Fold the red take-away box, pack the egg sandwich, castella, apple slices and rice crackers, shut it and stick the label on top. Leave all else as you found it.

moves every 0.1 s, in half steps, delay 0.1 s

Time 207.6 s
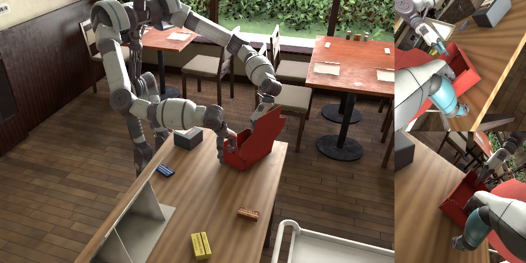C534 R531765590505595468567520572043t521512652i522598653m509554592e410709623 L581769644521596484567497574038t522483653i521400655m508448593e557692773

R493512493i502484498 Lt500498500i501506500m500498500
R493522493i501485498 L507512507t500492500i501510500m501499498
R493532493i501486498m500501502 L507516507t501485499i502517499m501500496e496496499
R495534494i501487498 L505520506t501478497i503527497
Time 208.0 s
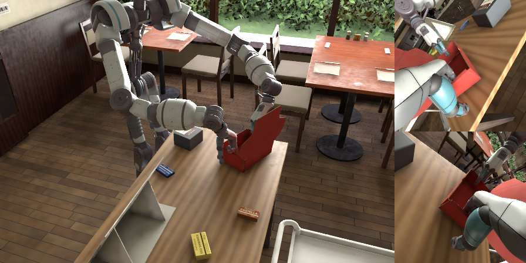C534 R531767590505595468567520572043t522512652i522598653m509554592e410709623 L581769645521596485567497574038t522480653i521397655m508446592e557692773

R495538494i501489499 L507526507t501482496i503528496m500500496
R493548493i501491499 L509534508t499514502i500504500m500499504
R491554492i501493499m499501505 L514538512i501502500m500500503
R490560490i500495500 L514544512t499518502i501503500m499499504
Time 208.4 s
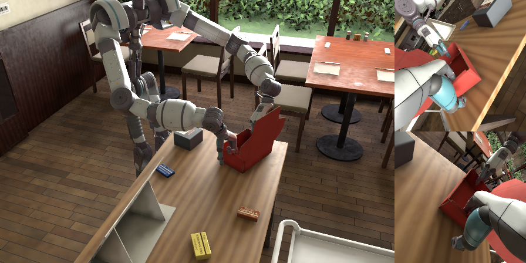C534 R532768590507595469567519572042t522512652i522595653m509554590e411709625 L581769644521596484567498574020t522464651i521401655m509446588e555691772

R490562490i500497500m499502507 L512546508i501507500m499500503
Ri500499500 Li501509500
R488552489i500502500 L510540507i501510500
R488538489i500504500 L511532505i502512499
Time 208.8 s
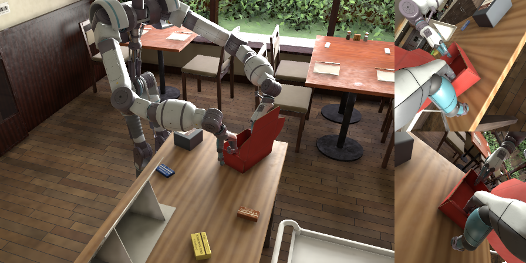C534 R532769590508595470568517572041t522512652i522594653m509554588e412709625 L581770645520596481566500575040t521481653i520397655m509445593e555693773

R490524490i500505501m499502509 L509522504i502513499
R492508490i499505501m499503509 L509510504i502514499
R497496493i499505500m499502509 L507500500i502515499
R504490498m499501508 L502494497i502516499
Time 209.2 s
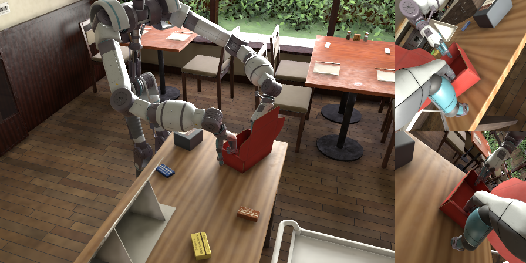C534 R531768590506595470568518572045t522512652i522599654m509555592e411710624 L581770645520596482566500575040t521482653i521397654m509446593e556693774

R511488505 L497488493i502516499m499500501
R515488513i500501500m500499502 L491486489i502513499
R515492517m500499499 L486490485
R514502522m500499495 L480502484i500500501m500500499
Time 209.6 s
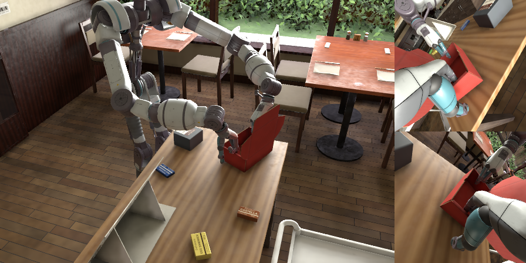C534 R533765591505595468567521571047t522512652i521604653m508556600e412709623 L581767644522596485567497575033t521482653i523411654m508446594e557691773

R510510517i500499500m501499494 L483508486i498492501
R508508510t499500500 L490508490i498491500
Li499493500m501499500
hold
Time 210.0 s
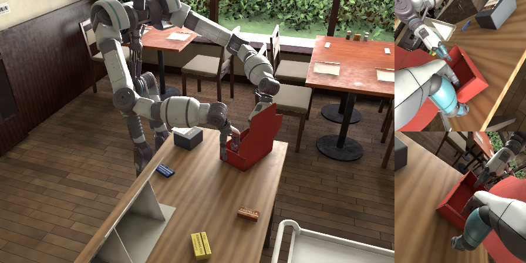C534 R536764594504595468567521571046t522512652i521603653m509555594e414708624 L578766640522596485567496574035t521482653i522406654m508446593e556690771

hold
hold
hold
R496512502 L497512501
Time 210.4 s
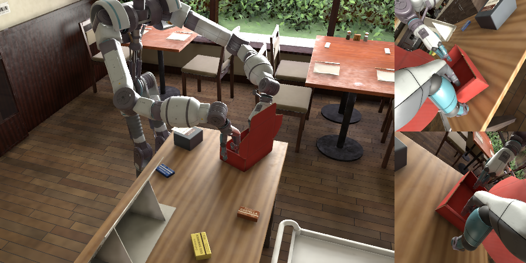C534 R536764594504595468567521571046t521512652i521603653m509555593e414708625 L578766641522596485567496574037t521481653i522403655m509445593e556690771

R494512505 L496512502
Le502498501
hold
R497506501
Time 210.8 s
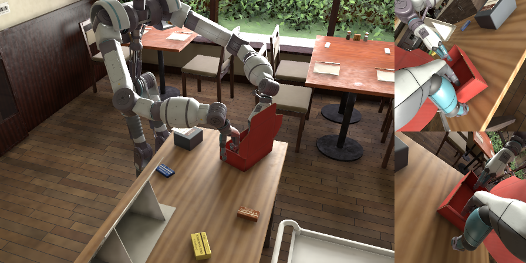C534 R535765594504595468567521571046t521512652i521603653m509555593e413709625 L577767641522596485567496574037t521481653i522403655m509445593e556690771

hold
L501508503
R495504497 L509506511
R490504490 L522506525
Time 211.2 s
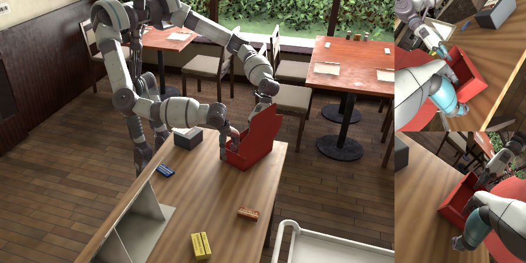C534 R535765594504595468567521571046t521512652i521603653m509555593e413709625 L578767641522596485567496574037t521481653i522403655m509445593e556690771

R486506488 L524506529
R490506490 L519504525
R487504494 L504504515
R481502496 L485504507
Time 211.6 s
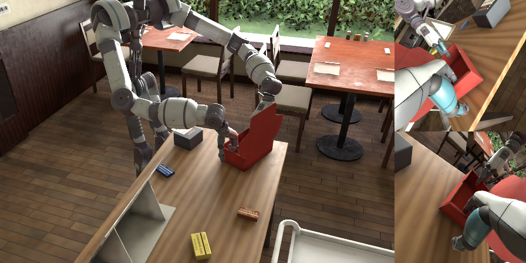C534 R533766592504595468567521571046t521512652i521603653m509555593e411709624 L582767646522596485567496574037t521481653i522403655m509445593e557690774

R472504498500498500500 L472504502500498500500
R468504500 L464502502
R466504501502496501500 L463502504500498500500
R467504499 L462504506500498500500i500501500e504496515
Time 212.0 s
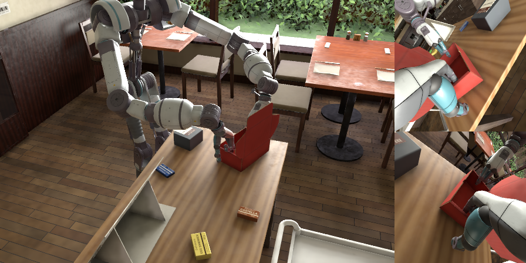C534 R527766592505595468566521572047t521512652i521604653m509555593e406710623 L576767646522596485566496575038t521481653i522402655m509445593e557690777

R472502498 L468504505500498500500
R477500499i501498500 L472502502
R489478509500498500500 L472480495
R501448520e495482487 L472452491i500502500
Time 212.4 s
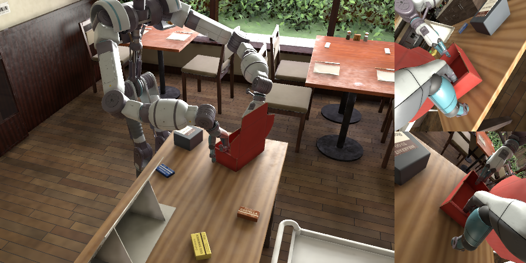C534 R522765592505595469565521573046t521512652i521604653m509555593e401710622 L570767647523596486565496576038t521482653i521402655m509445593e558690780

R498416520 L478422500500498500500i500501500
R479404512502500501500i500501500 L485412521502496501500
R453408502506498502500 L491426552502492504500
R432414490509496501500 L497442575501488506500e518464583
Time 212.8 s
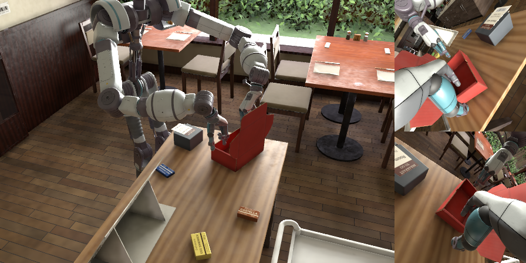C534 R520748595505595469564521574046t521512652i522603653m509555593e398706618 L566751649523596486563496577037t521482653i522403655m509445593e560684783

R418426482512496501500 L502464596501484506500i500499500
R412432480512496501500 L502476603501482506500
R408434478513496502500 L502482606503482507500
R408434478512496503500 L502484606503482507500
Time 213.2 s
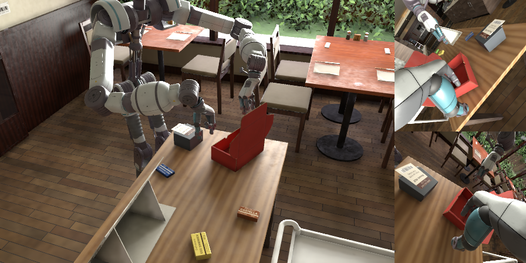C534 R503732592507597475562516577046t521512652i522603653m509555593e385701613 L566744668521597489554498584038t521482653i522403655m509445593e563678802

R408436478512496503500 L504484604502482508500
R408436478512496501500 L504484604502482508500
R407434477512494501500 L504484604503482507500e481460601
R407434477513494502500 L502482603501482506500
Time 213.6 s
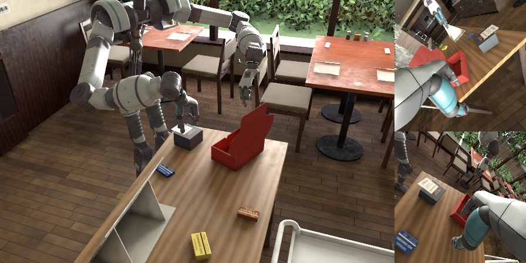C534 R484718588507598482560510580046t521512652i522603653m509555593e371695610 L566740690518598492543499590038t521482653i522403655m509445593e561673825

R407434477513496502500 L502482603501482506500
R408438478513496502500 L504486604503482507500
R409436477512496503500 L505482603503482507500
R411436478512496503500e447460493 L504482600503482507500
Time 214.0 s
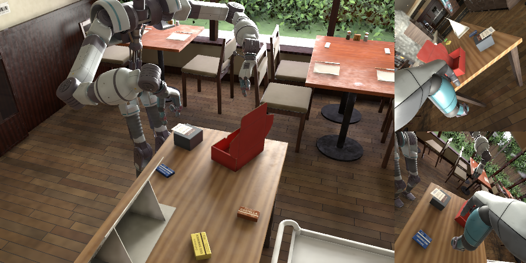C534 R465705585508599490557503582046t521512652i522603653m509555593e357689609 L567736712516599495530500595038t521482653i522403655m509445593e555664846

R438456484509496501500e462470496 L503490570502488504500
R471482492 L501496530
hold
hold
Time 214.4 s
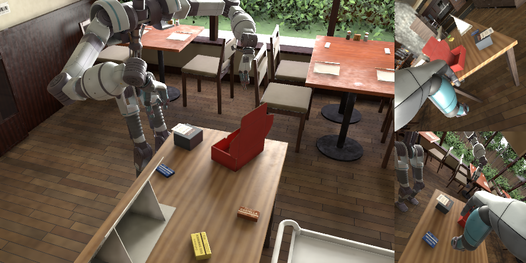C534 R454697583508600495555500583046t521512652i522603653m509555593e349683608 L566734724514599496524500597038t521482653i522403655m509445593e549657859

hold
hold
R497496501 L499496502
R497494501 L499494502
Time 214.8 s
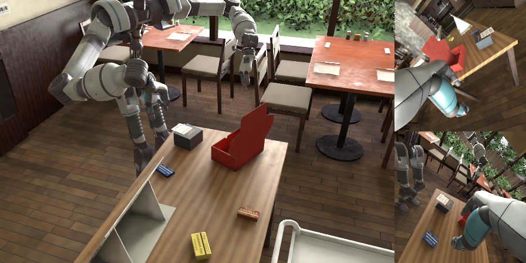C534 R455697582507600495555500583046t521512652i522603653m509555593e350683608 L567734723514599497524500597038t521482653i522403655m509445593e549657858

R500494500 L503492499
R501496498
hold
L500500500
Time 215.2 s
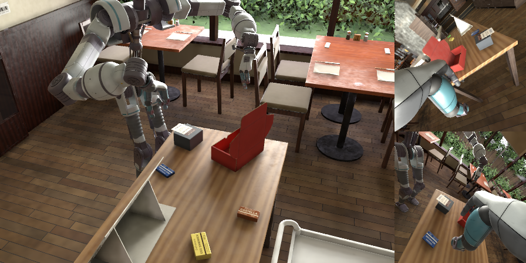C534 R455696582507600495555500583046t521512652i522603653m509555593e350682608 L567733723514599497524500597038t521482653i522403655m509445593e549657858

hold
hold
Rt500499500i500502501m500500501
Rt500493501i501509502m499502515
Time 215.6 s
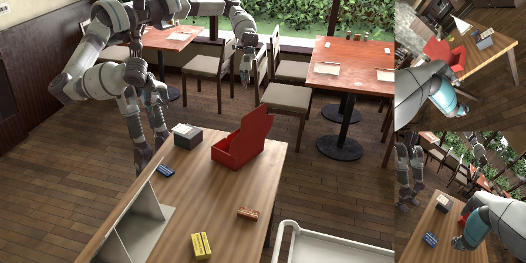C534 R455696582507600495555500583046t521512652i522603653m509555593e350682608 L567733723514599497524500597038t521482653i522403655m509445593e549657858

Rt501484502i505518502m498516541
Rt501481501i507517501m497553555
Rt501482498i506515498m498564540
Rm499550516
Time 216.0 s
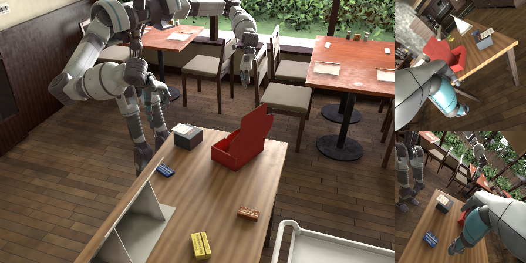C534 R455696582507600495555500583092t522494654i528624655m506589648e350682608 L567733723514599497524500597038t521482653i522403655m509445593e549657858

Rm500528502
Rm500513500
hold
hold
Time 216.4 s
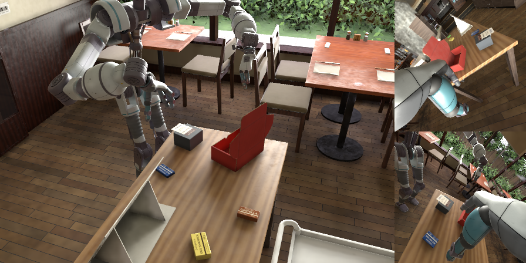C534 R455696582507600495555500583119t522486652i529626655m505629655e350682608 L567733723514599497524500597038t521482653i522403655m509445593e549657858

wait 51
B500498501
B500496502
R500500500 B500494503
B500493504
B501491505
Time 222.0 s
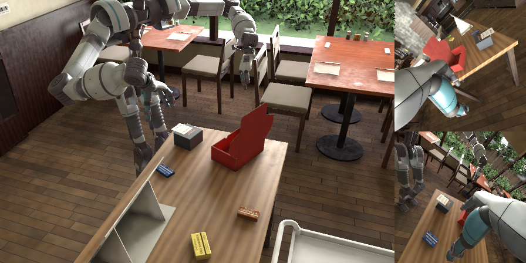C534 R455696582507600495555500584119t522486652i529626655m505630654e350682606 L567733723514599497523500597038t521482653i522403655m509445593e548657858

B501489506
B501487506
B501485507
B501484509
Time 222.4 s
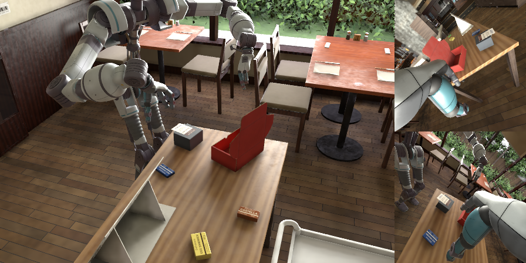C534 R455696579507600495553500585119t522486652i529626655m505630654e349682602 L564733722514599497522500598038t521482653i522403655m509445593e543657857

B501482510
B501480511
B501479511
B501477512
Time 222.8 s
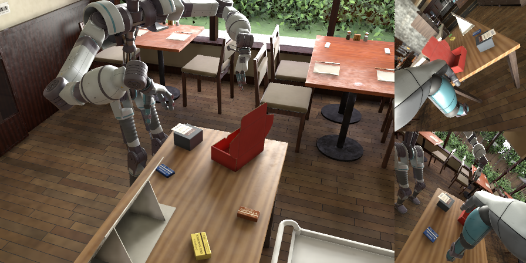C534 R455696575507600496551500586119t522486652i529626655m505630654e349682595 L561733721514599497519500598038t521482653i522403655m509445593e536657855

B501476513
B501474514
B502472515
B502471515
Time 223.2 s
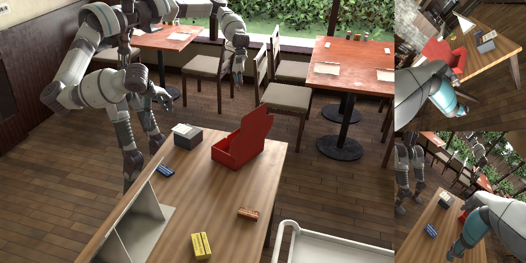C534 R455696569507600496548500588119t522486652i529626655m505630654e349682585 L555733719514599498515500599038t521482653i522403655m509445593e526657852

B502470516
B502469517
B502467518
B502466518
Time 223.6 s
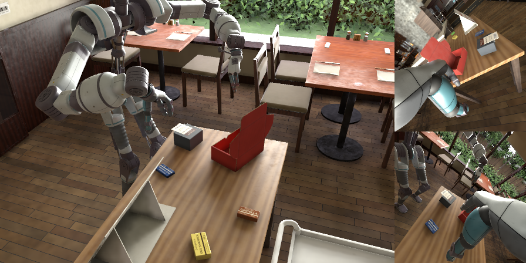C534 R456696562508600496544500590119t522486652i529626655m505630654e349683573 L549733716514599499511500599038t521482653i522403655m509445593e514657848

B502465519
B502464520
B502462520
B502462520
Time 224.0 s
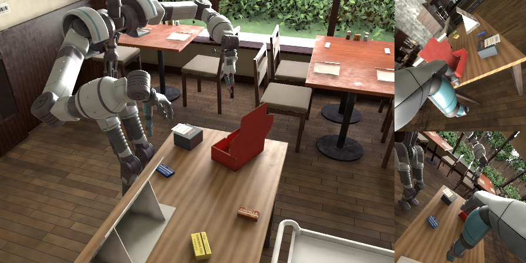C534 R458696553508600497539500592119t522486652i529626655m505630654e350682559 L542733713514599499505500600038t521482653i522403655m509445593e499657842

B502461521
B503460521
B503459521
B503459522
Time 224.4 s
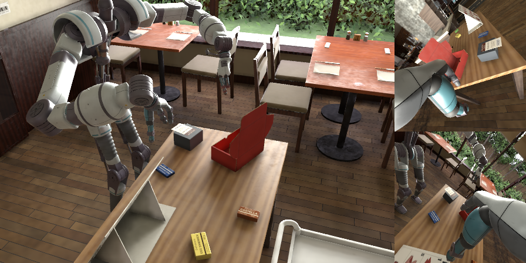C534 R459696544508600497533500594119t522486652i529626655m505630654e352682543 L534733708514599500499500600038t521482653i522403655m509445593e484657835

B502459523
B503458523
B503458522
B503457523
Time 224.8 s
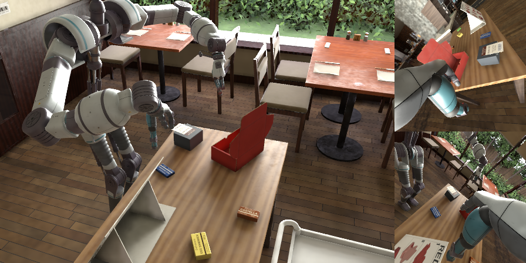C534 R462696534508600498527500596119t522486652i529626655m505630654e355683526 L527733703514599501493500600038t521482653i522403655m509445593e468657826

B502457523
B503457523
B503457523
B503456523
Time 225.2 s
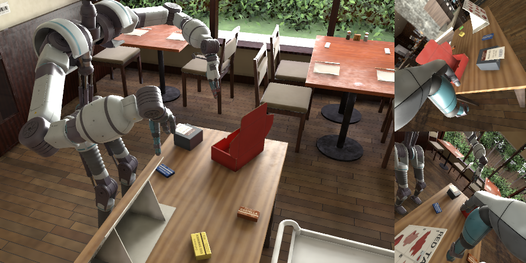C534 R466696524508600498521500598119t522486652i529626655m505630654e359683510 L519733697514599502486500599038t521482653i522403655m509445593e452657816

B502457523
B503457523
B503457523
B503457523
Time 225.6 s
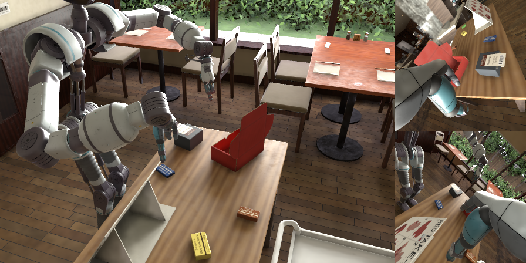C534 R470696515508600499514500599119t522486652i529626655m505630654e364683493 L511733690514599503480500598038t521482653i522403655m509445593e437657805

B502458522
B503459522
B503459522
B503460522
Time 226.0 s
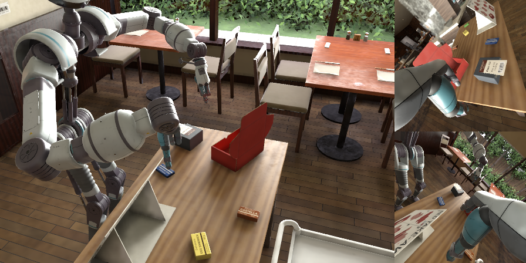C534 R474696506508600499508500600119t522486652i529626655m505630654e371683477 L505733683514599504474500596038t521482653i522403655m509445593e423657793

B502460521
B502461521
B502462520
B502463520
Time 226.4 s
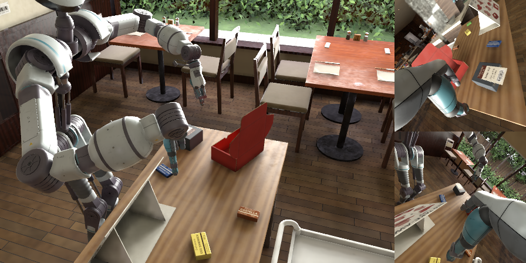C534 R480696497508600500502500600119t522486652i529626655m505630654e378683462 L499733677513599505468500595038t521482653i522403655m509445593e411657781

B502464519
B502465519
B502466518
B502468518
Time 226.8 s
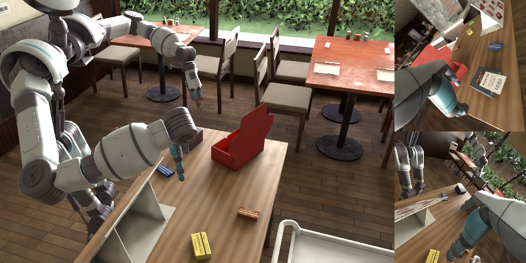C534 R484696490508600500496500600119t522486652i529626655m505630654e385682449 L493733670513599505462500593038t521482653i522403655m509445593e400657769

B502469517
B502470516
B502471515
B502473514
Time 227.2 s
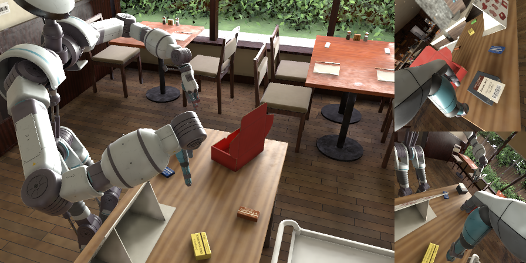C534 R489696484508600501491500600119t522486652i529626655m505630654e392682438 L489733665513599506458500591038t521482653i522403655m509445593e391657759

B502474514
B501476513
B501477512
B501479511
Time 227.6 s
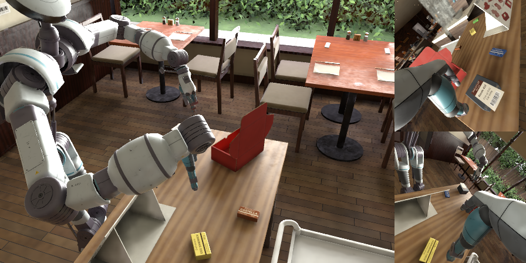C534 R494696479508600501487500599119t522486652i529626655m505630654e398682430 L486733659512599507454500589038t521482653i522403655m509445593e384657750

B501480511
B501482510
B501484508
B501486507
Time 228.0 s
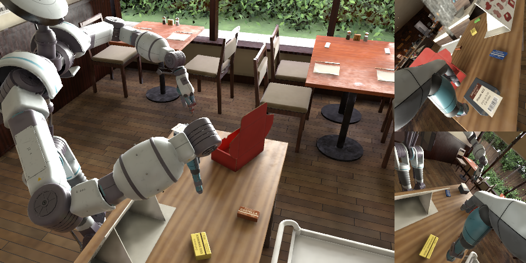C534 R497696475508600501484500599119t522486652i529626655m505630654e403682423 L484733655512599507452500587038t521482653i522403655m509445593e379657743

B500488507
B500489506
B500491505
B501493504
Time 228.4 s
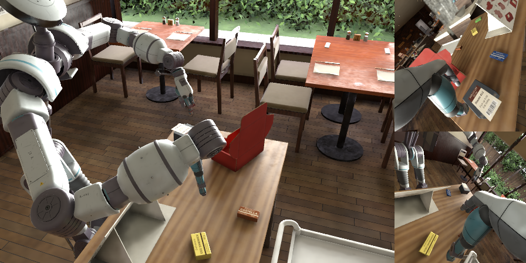C534 R499696473508600502482500598119t522486652i529626655m505630654e406683419 L482733653512599507450500587038t521482653i522403655m509445593e376657738

B501495503
B500497501
hold
hold
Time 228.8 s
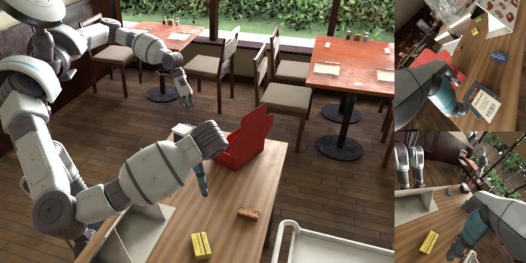C534 R500696472508600502481500598119t522486652i529626655m505630654e407682417 L482733652512599507449500586038t521482653i522403655m509445593e375657736

hold
hold
hold
hold
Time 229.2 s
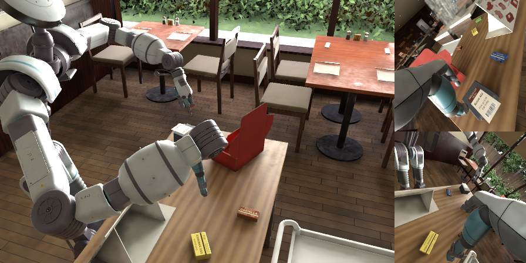C534 R499696472508600502481500598119t522486652i529626655m505630654e407682417 L482733652512599507449500586038t521482653i522403655m509445593e375657736

hold
hold
hold
hold
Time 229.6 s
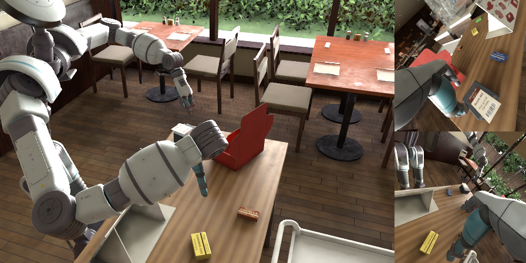C534 R500696472508600502481500598119t522486652i529626655m505630654e407683417 L482733652512599507449500586038t521482653i522403655m509445593e375657736

hold
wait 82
Re496482491
Re492460479
R500498500e489448476
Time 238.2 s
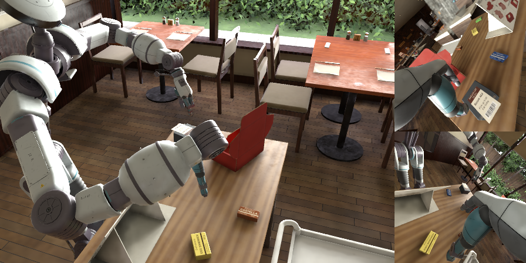C534 R500696472508600502481500598119t522486652i529626655m505630654e407681417 L482733652512599507449500586038t521482653i522403655m509445593e375657736

Re489450478
Re490452480
Re490454482
Re491456484
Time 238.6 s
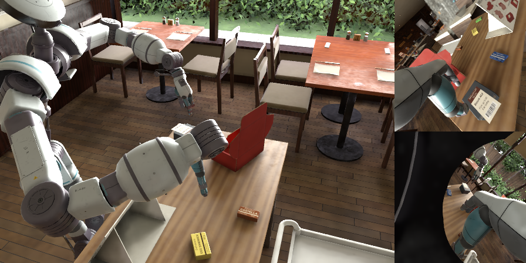C534 R499696472508600501481500598119t522486652i529626655m505630654e405671412 L482733652512599507449500586038t521482653i522403655m509445593e375657736

Re493456485
Re493460487
Re494460489
Re494460491
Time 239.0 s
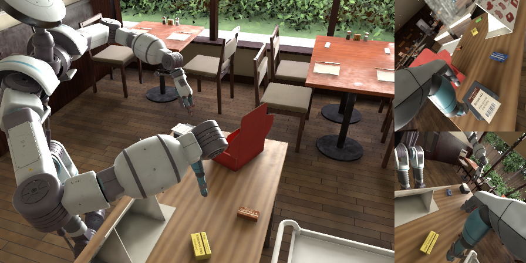C534 R499696472508600501481500598119t522486652i529626655m505630654e403662409 L482733652512599507449500586038t521482653i522403655m509445593e375657736

Re495462493
Re497464495
Re497464495
Re497464495
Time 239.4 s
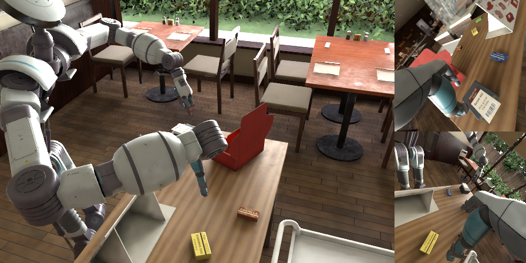C534 R500696472508600502481500598119t522486652i529626655m505630654e402654408 L482733652512599507449500586038t521482653i522403655m509445593e375657736

Re499466496
Re497466496
Re500466498
Re500466498
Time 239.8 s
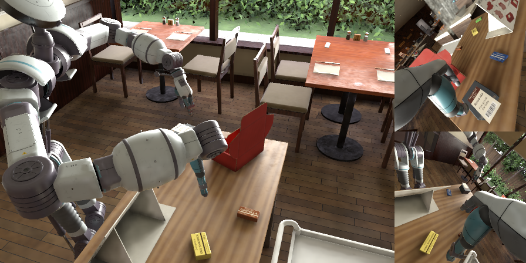C534 R500696472508600502481500598119t522486652i529626655m505630654e402647407 L482733652512599507449500586038t521482653i522403655m509445593e375657736

Re500468500
Re500468500
Re498466500
Re502468502
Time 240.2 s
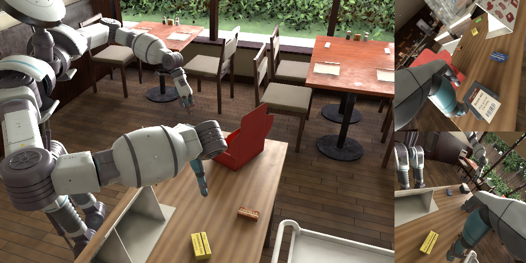C534 R500696472509600502481500598119t522486652i529626655m505630654e402640406 L482732652512599507449500586038t521482653i522403655m509445593e374657736

hold
hold
hold
hold
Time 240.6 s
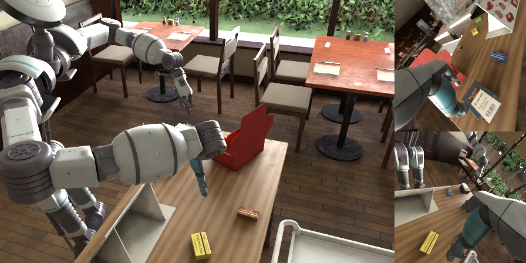C534 R499696472508600502481500598119t522486652i529626655m505630654e402636407 L482733652512599507449500586038t521482653i522403655m509445593e375657736

hold
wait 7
R500542498500502500500
R500584498e502518500
R499610496500502500500e504526501
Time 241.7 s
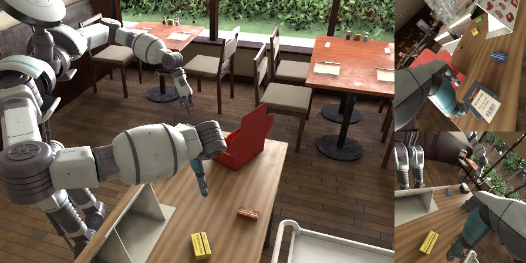C534 R500698472509600502482500598119t522486652i529626655m505630654e402637407 L482733652512599507449500586038t521482653i522403655m509445593e375657736

R503604495500502500500e507526503
R501604496500502500500e507528505
R500608498500502500500e509530506
R500604498500502498500e509530506
